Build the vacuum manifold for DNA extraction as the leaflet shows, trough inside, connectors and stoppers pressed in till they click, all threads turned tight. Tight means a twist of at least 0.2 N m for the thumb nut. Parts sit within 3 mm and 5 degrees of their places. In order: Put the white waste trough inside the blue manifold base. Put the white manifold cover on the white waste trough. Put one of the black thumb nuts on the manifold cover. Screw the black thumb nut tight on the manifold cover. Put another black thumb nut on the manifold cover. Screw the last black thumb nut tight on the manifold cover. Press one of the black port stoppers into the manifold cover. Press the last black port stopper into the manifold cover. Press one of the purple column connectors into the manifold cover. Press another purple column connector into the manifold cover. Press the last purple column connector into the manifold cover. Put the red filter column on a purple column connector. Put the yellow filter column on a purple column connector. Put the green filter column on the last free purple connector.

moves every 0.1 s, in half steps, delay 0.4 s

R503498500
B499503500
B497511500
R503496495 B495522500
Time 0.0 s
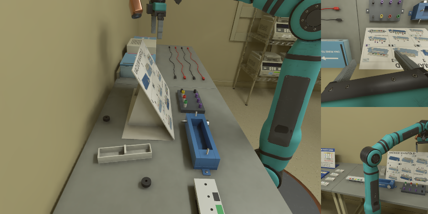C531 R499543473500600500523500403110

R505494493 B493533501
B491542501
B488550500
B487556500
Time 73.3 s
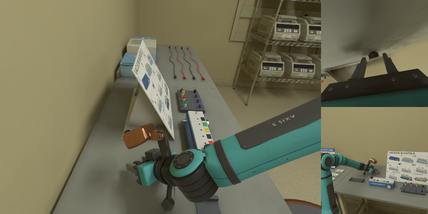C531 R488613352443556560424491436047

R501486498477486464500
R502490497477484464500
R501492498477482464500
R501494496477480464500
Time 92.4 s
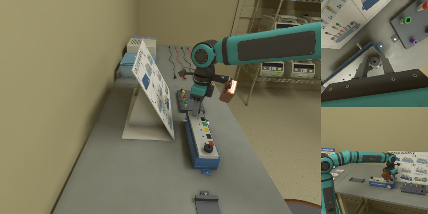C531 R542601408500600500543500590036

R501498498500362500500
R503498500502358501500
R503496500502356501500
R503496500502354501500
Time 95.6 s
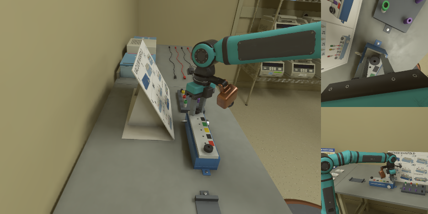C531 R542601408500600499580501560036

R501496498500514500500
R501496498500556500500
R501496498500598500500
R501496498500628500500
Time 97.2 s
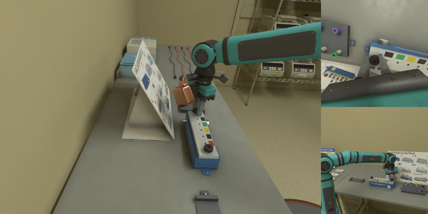C531 R542601408500600500534500406026

R502498497499646502500
R502498497499646502500
R502498497499644502500
R502498497499644502500
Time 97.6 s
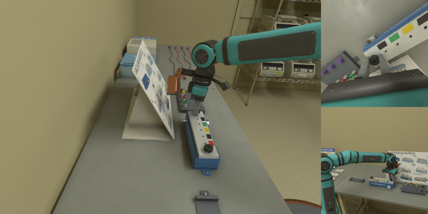C531 R542601408500600500446500416026

R502498497499646502500
R502498497499646502500
R502498497499646502500
R502498497499644502500
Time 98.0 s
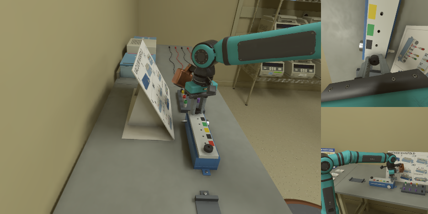C531 R542601408500600500401500483025

R502498497499644502500
R501498498500646500500
R501498498500646500500
R501498498500646500500
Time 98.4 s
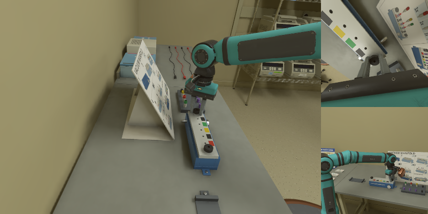C531 R542601408500600500421500562026

R502498497499632502500
R502498497499590502500
hold
hold
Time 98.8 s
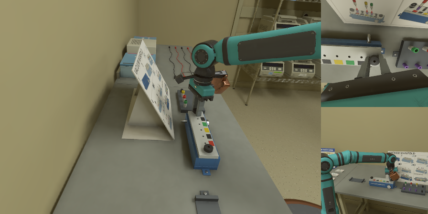C531 R542601408500600500482500598025

hold
hold
R501498498500500500510
hold
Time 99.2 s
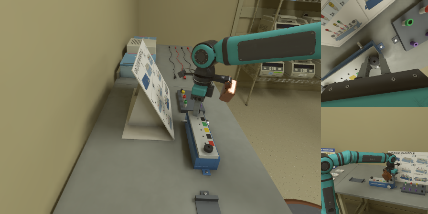C531 R542601408500600500539500592025

R501498498500498500500
R501498498499466502500
R503498500499422502500
R503498500500384500500
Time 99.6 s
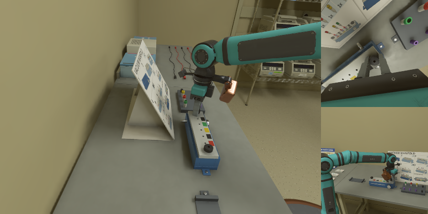C531 R542601408500600500541500591033

R501498498500364500500
R501498498502356501500
R502498497502356501500
R502498494502354501500
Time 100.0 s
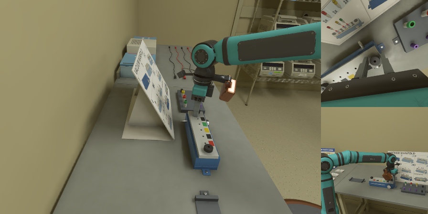C531 R542601408500600500526501597035

R502498497500354500500
R501498498499354502500
R503498500499356502500
R503498500500356503500
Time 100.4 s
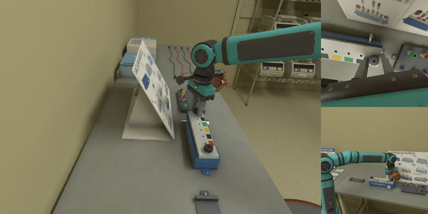C531 R542601408500600500441500581035

R503498500502356501500
R503498500502354501500
R501498498500354500500
R501498498500354500500
